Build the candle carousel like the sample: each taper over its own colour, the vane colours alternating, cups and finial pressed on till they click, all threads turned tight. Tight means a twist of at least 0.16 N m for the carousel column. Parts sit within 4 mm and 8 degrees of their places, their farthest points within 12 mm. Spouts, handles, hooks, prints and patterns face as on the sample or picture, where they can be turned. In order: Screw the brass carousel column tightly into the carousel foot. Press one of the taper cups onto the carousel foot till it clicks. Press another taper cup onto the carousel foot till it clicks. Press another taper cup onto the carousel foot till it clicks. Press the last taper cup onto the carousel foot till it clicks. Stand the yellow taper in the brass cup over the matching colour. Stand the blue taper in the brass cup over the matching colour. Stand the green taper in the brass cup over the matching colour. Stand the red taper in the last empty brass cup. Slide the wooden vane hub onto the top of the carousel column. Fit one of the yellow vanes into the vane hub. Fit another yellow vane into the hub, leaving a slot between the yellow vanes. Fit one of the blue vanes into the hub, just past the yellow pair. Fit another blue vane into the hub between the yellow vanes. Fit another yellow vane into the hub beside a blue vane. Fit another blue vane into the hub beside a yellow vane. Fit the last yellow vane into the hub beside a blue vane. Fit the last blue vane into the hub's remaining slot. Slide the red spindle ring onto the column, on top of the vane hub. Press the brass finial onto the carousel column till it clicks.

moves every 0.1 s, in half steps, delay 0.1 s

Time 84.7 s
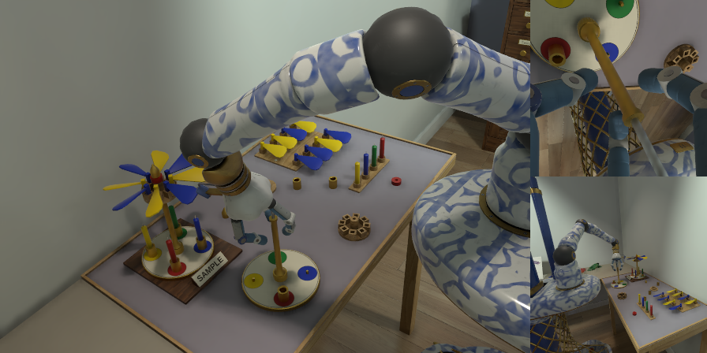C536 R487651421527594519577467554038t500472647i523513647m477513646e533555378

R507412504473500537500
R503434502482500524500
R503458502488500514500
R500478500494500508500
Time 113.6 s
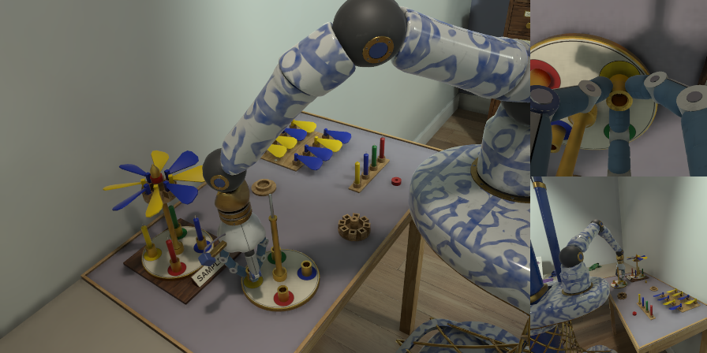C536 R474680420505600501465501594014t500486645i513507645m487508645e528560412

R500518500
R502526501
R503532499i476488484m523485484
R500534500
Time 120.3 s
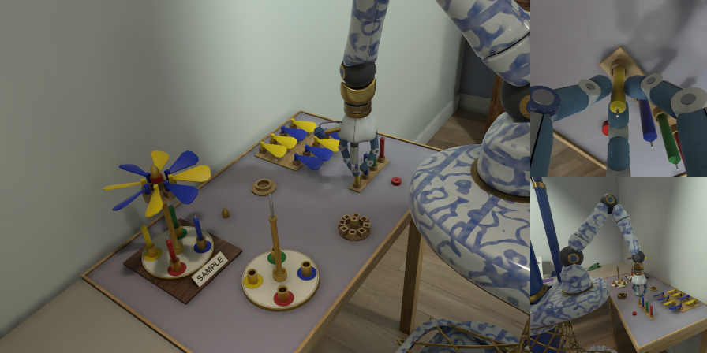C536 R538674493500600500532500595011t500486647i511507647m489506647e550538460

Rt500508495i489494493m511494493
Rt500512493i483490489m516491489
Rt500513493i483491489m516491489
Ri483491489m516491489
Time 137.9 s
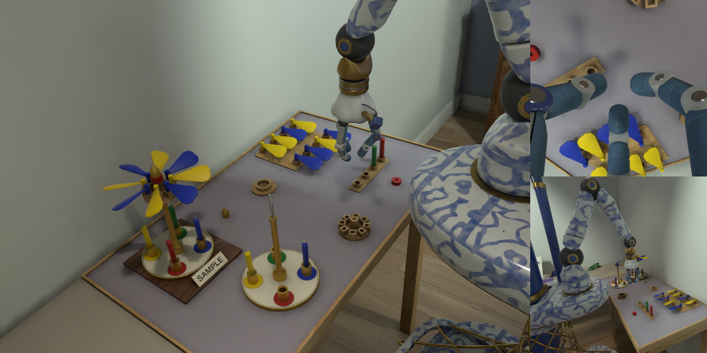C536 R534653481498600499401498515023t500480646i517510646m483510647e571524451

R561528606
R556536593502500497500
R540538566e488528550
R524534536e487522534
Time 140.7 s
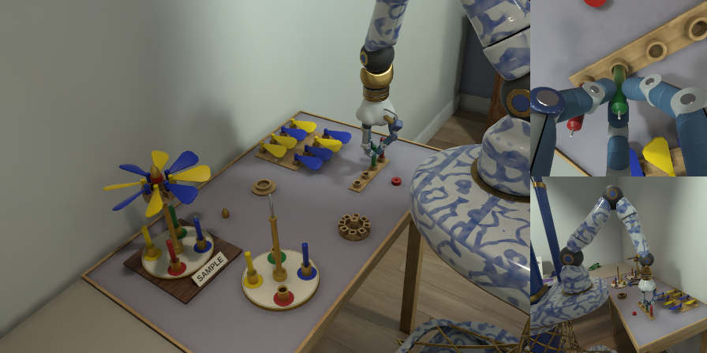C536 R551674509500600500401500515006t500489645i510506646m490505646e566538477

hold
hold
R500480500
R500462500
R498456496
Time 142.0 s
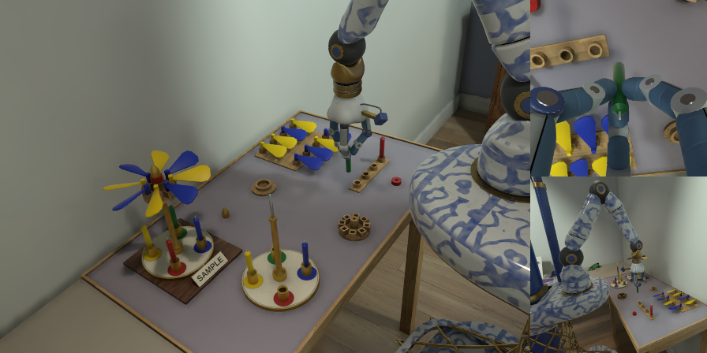C536 R529658485500600499404500473006t500489645i510506645m490506646e565528458

R416496403496420502500e470508473
R417500401496420502500e463514476
R417502401496422502500e462518482
R417504404495422504500e458524487
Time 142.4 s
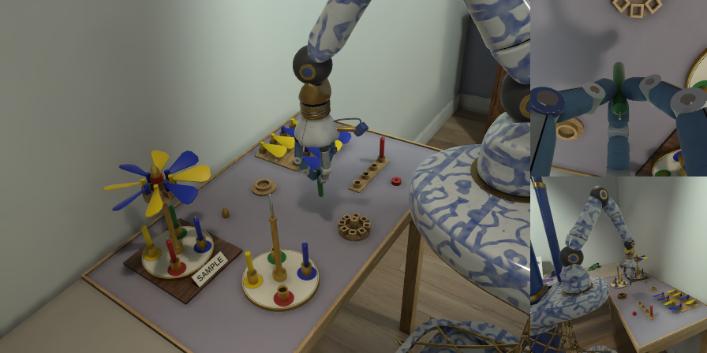C536 R511658463501600497436498424006t500489645i510506645m490506646e558529451

R417508404495424504500
R420512408496442502500
R425516414498464503500
R446518440498484503500
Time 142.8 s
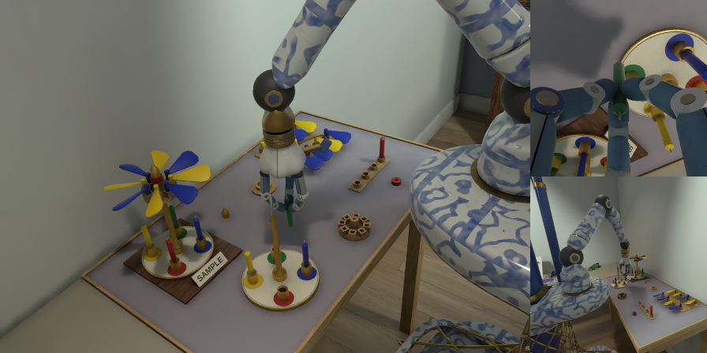C536 R493660442501600495480496402006t500489645i510506645m490506646e548536448

R469518467
R487512487
hold
hold
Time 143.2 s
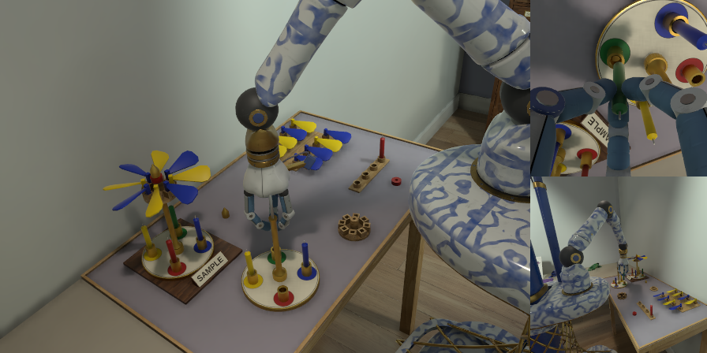C536 R486663435501600495484495401006t500489645i510506645m490506646e542541445

hold
R498512503
R495524504
R496522502
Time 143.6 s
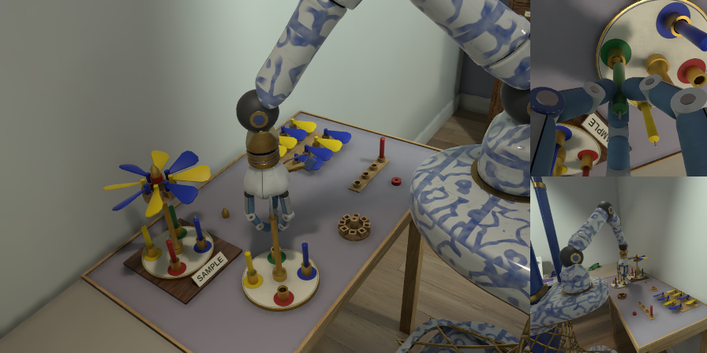C536 R486665436500600494484495401006t500489645i510506645m490506646e541542445

R499514502
R502512501
R503512499
R503508499
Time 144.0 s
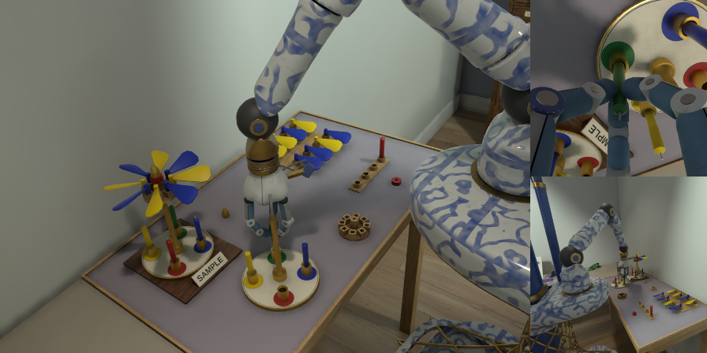C536 R486669436500600494484495401006t500490645i510506645m490506646e539544445

hold
hold
R500510500
R501516498
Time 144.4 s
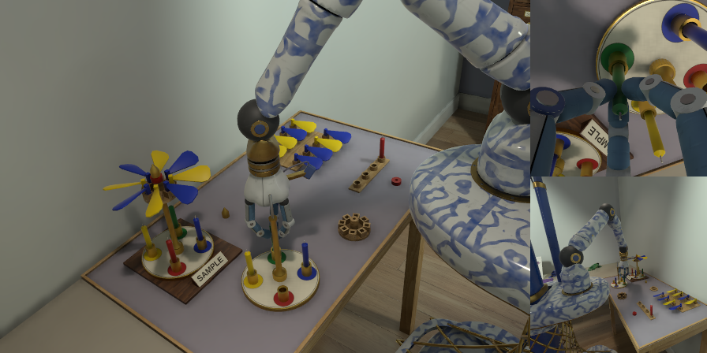C536 R486669436500600494484495401006t500490645i510506645m490506646e539544445

R501518498
R502518501
R502514501
hold
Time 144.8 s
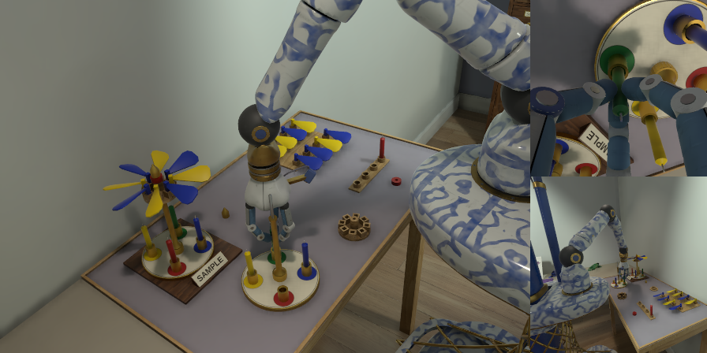C536 R486671436500600495484495401006t500490645i510506645m490506646e537546445

R500508500
R500502500t500508497i489493494m512493493
R502500501t500503499i496498498m504497498
Rt500500499i500501500m500501500
Rt500499499i501501500m499501500
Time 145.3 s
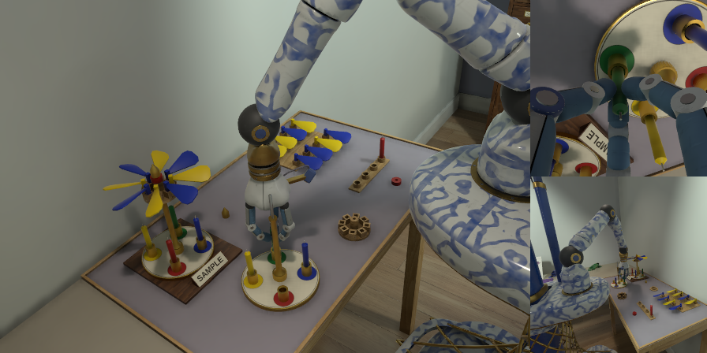C536 R486671436500600495484495401007t500489646i511506646m490506646e538545445

R500502500t500498500i501501500m499501500
Rt500498500i502501500m498501500
Rt500495501i504502500m495502500
Rt500494501i505503500m495503500
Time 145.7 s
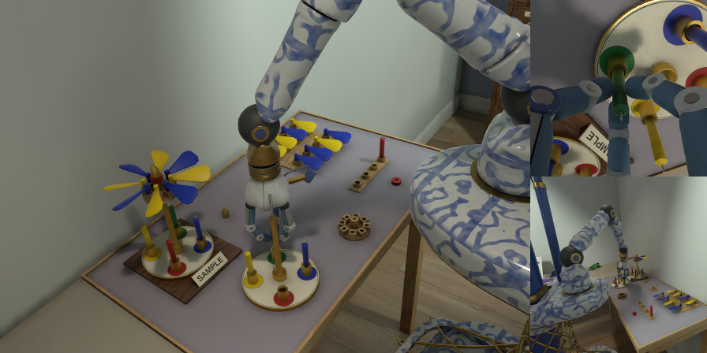C536 R486671436500600495484495401012t500487645i513507646m488507646e537546445

hold
R500496500
R500476500
R502456501t500499501i500500501
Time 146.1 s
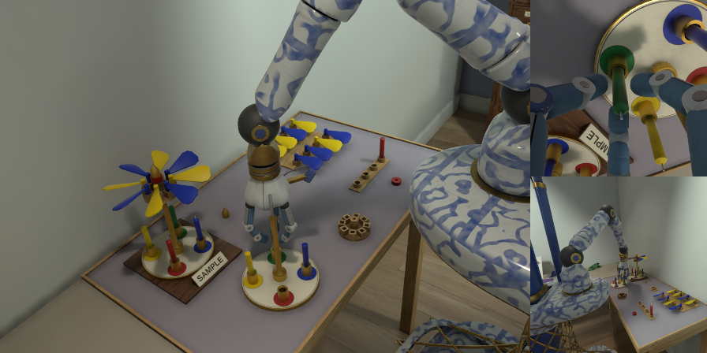C536 R486670436500600494484495401023t500481646i517510646m483510646e538545445

R504442505t500499500
R507442514t500499500
R521464533
R538488554501502498500
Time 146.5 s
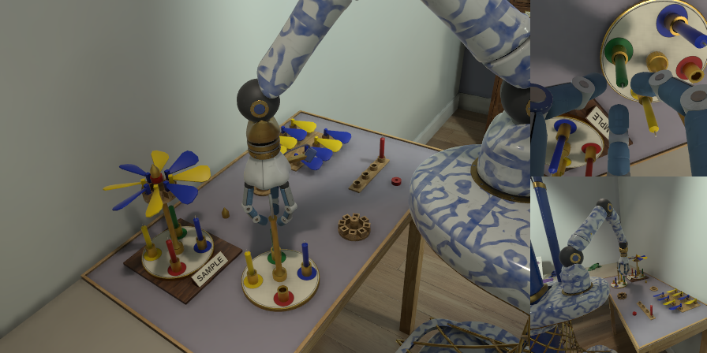C536 R487659438500600495484495401023t500480646i517510647m483510646e544539446

R558504575501512498500
R574508591501524498500
R584508597501534498500
R587504597504540498500e542478521
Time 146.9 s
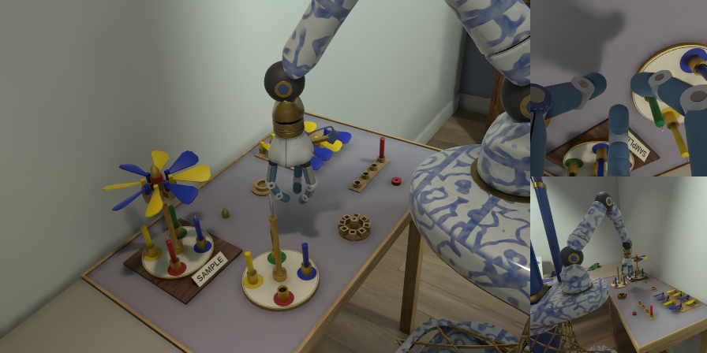C536 R501660455500600495472495404023t500480646i517510647m483510646e551534452

R587498597504542498500e542478516
R586494594504542498500
R586494594504542498500
R588492595504542498500
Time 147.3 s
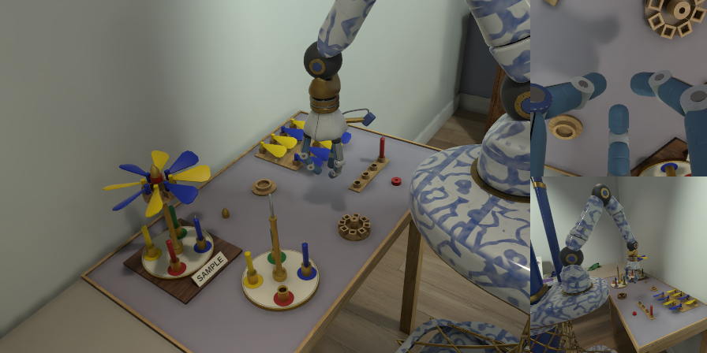C536 R520659476500600498443498418023t500480646i517510647m483510646e561530457

R588492595503542499500
R586492594501540498500
R587494597502536497500
R584498594503528499500
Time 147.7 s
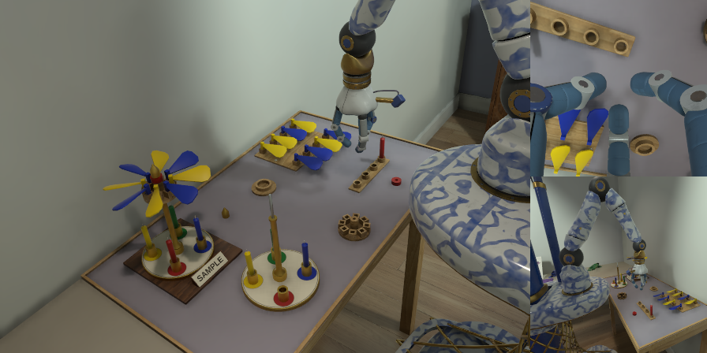C536 R539658497499600499421499439023t500480646i517510647m483510646e571528464

R579508591503516499500
R570516583
R546524557
R520528528
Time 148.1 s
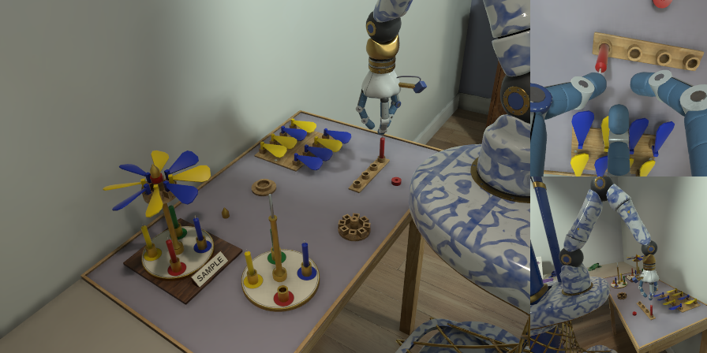C536 R556660515500600500415499447023t500480646i517510647m483510646e578530473

R508518510
hold
hold
R498500499
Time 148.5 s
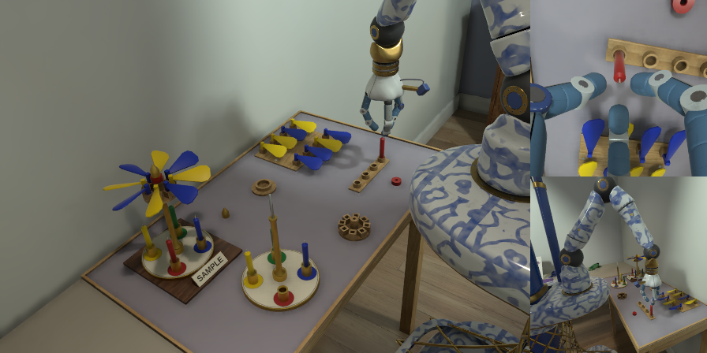C536 R557663517500600500415500447023t500480646i517510647m483510646e578533477

hold
hold
R500514500
R500528500
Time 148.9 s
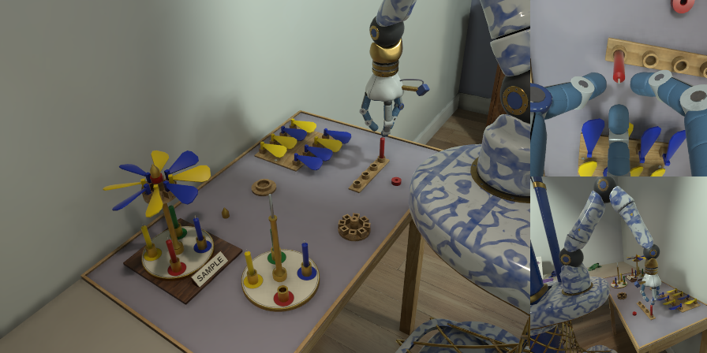C536 R557663517500600500415500447023t500480646i517510647m483510646e578533477

R500540500
R500542500
R500536500
R500524500
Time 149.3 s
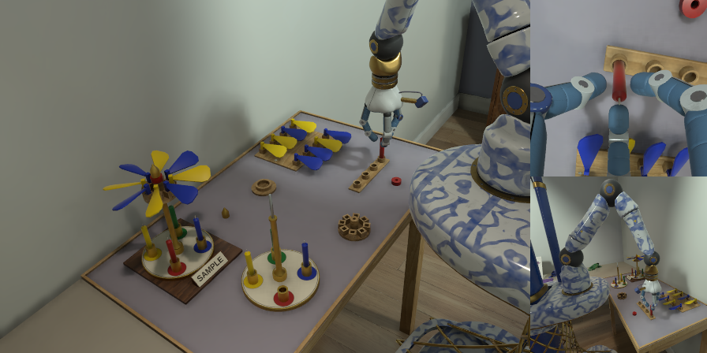C536 R557672517500600500415500447023t500480646i517510647m483510646e576537482

hold
R500502500
hold
Rt500504500i495497499m503498500
hold
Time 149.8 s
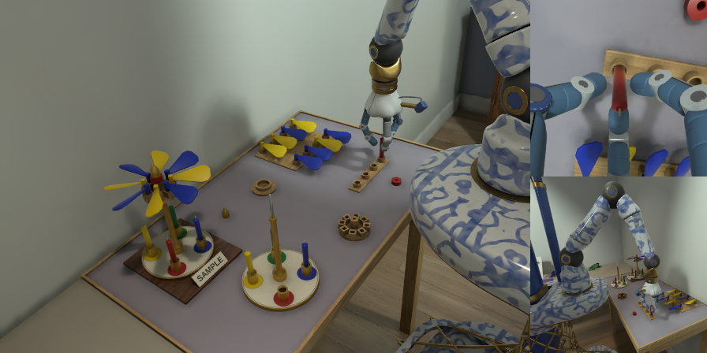C536 R557674518500600500415500447023t500480646i517510647m483510646e575539484

Rt500504500i495497500m503498500
Rt500505500i496498500m504498500
Ri496498500
Rt500504500i497498500m504498500
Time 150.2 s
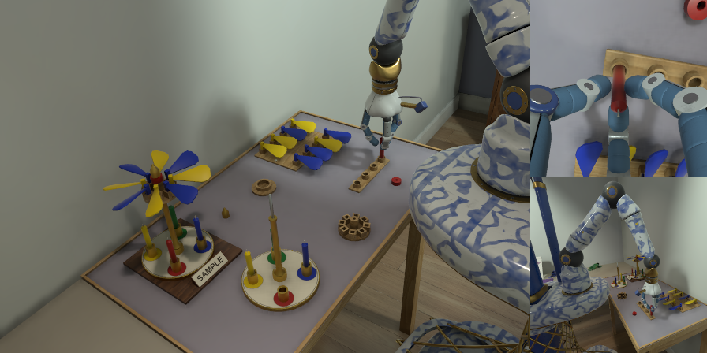C536 R557674517500600500415500447014t500485646i512507647m486508646e575539484

Rt500504500m504498500
Rt500504498i494497497m505497497
Rt500509495i488493492m511493493
Rt500513492i482490487m517490488
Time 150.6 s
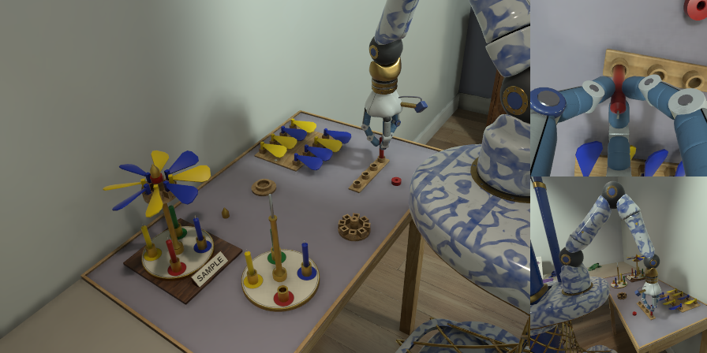C536 R557674517500600500415500447009t500488647i510506647m489507647e575539484

Ri483490489m516491490
Ri484491490
hold
Rt500511494
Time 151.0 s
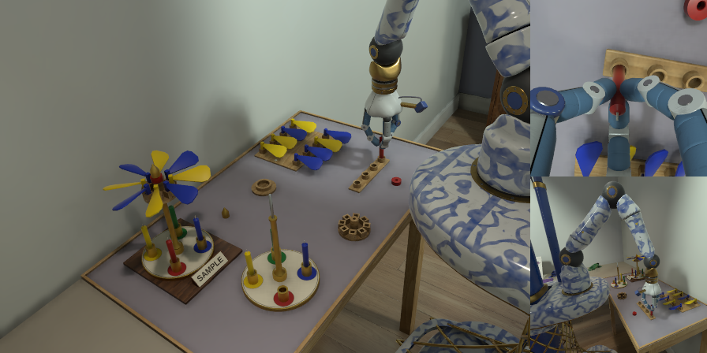C536 R557674517500600500415500447006t500489646i509505646m490506646e575539484

hold
R500490500
R500472500
R499460497
R498462496
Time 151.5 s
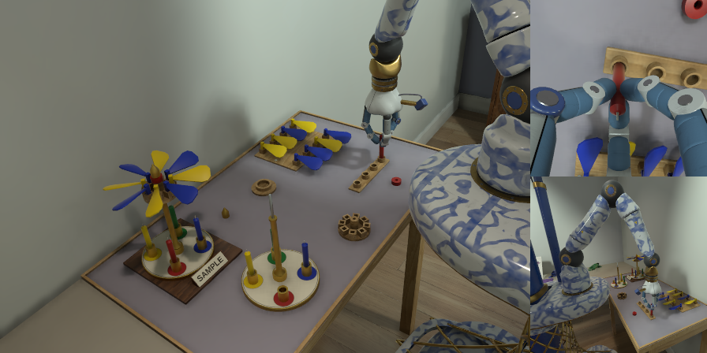C536 R557671518500600500415500447006t500489646i509505646m490506646e575537482

R487466487
R472466467
R456462439
R444458415e480466429
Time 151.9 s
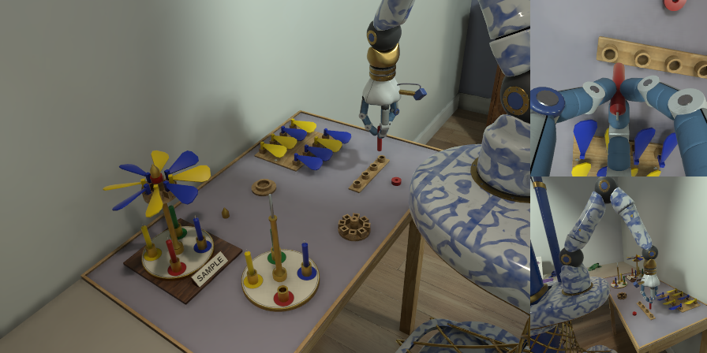C536 R554664514500600500415500447006t500489646i509505646m490506646e576532476

R441460401
R442464392500502500500
R446468390500504500500
R447470385500506500500
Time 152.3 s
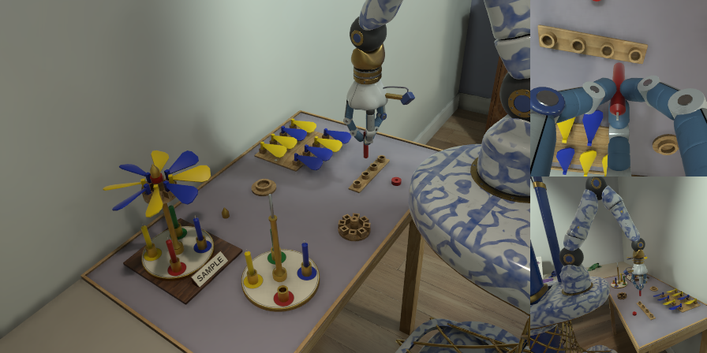C536 R542655493500600501415501448006t500489646i509505646m490506646e573525459

R448472383500508500500
R450474385502510501500
R448474383502510501500
R451476383500508500500
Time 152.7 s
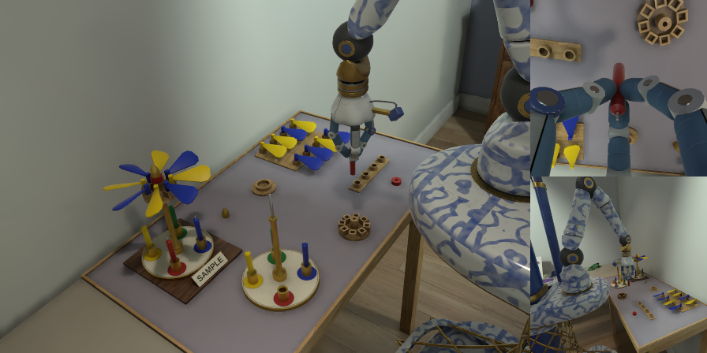C536 R530649468500600503412501453006t500489646i509505646m490506646e574521445

R450476385500508500500
R449474386502510501500
R447472385502510501500
R444472386501508503500
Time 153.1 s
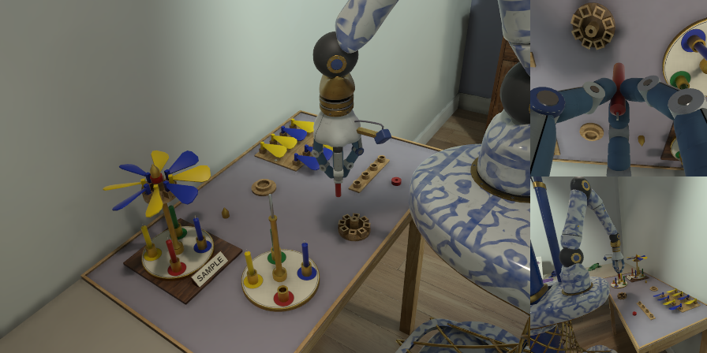C536 R519643443500600505409502459006t500489646i509505646m490506646e573520435

R441472391499508502500
R434472393
R430482407500502500500
R431498430
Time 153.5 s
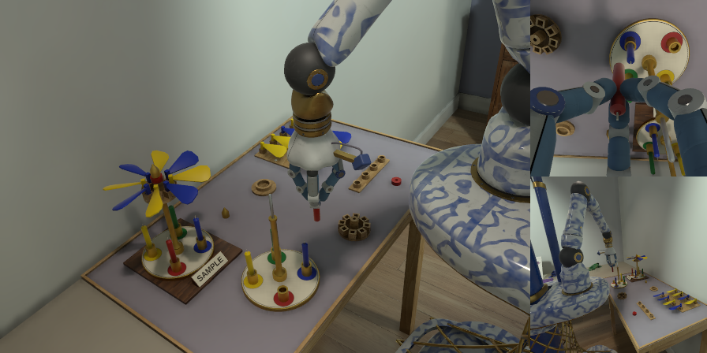C536 R506637419500600505407502464006t500489646i509505646m490506646e567522428

R438524456
R447556479e438540481
R460584492
R474602502
